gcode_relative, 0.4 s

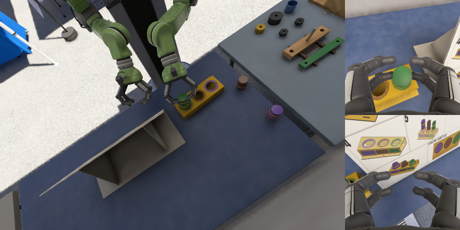R 372 -248 119, 59 -31 -74, -46 -89 0, 42, tips 18 -29 131, 18 29 130, -18 29 131, -18 -29 131. L 476 -87 110, 73 -20 -65, -27 -96 0, 24, tips 18 20 130, 18 -20 131, -18 -24 131, -18 24 131. Base. Camera 755 -153 655, -43 0 -90, 49 84 -23

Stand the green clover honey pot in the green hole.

T1 G91 G1 X0.0 Y0.0 Z0.0 A0.0 B0.0 C0.0 S42.1
T2 G91 G1 X0.4 Y1.2 Z-10.6 A0.0 B0.0 C0.0 S23.8
T2 M100 (middle) 0.0 2.0 -2.1
T2 M100 (ring) 0.0 -2.7 -1.3
